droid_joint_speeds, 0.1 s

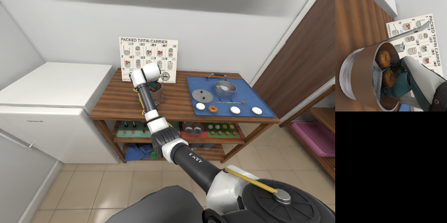R joints 58 -7 72 -22 -80 -19, 703 -242 75, 8 -45 -89, 99 17 1, 37, tips 15 10 124, 15 82 125, 6 43 67, -10 41 60, -21 40 54. Torso joints 233. Base. Head -25 40. Camera 137 -38 507, 60 -32 -73, -42 -91 6

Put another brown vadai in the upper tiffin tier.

[0.00, 0.00, 0.00, 0.00, 0.00, 0.00, 0.57, 0.000, 0.000, 0.000, 0.000, 0.000, 0.000, 0.000, 0.000, 0.000, 0.000, 0.000, 0.000, 0.000, 0.000, 0.000, 0.000, 0.000, 0.000, 0.00, 0.00, 0.00]
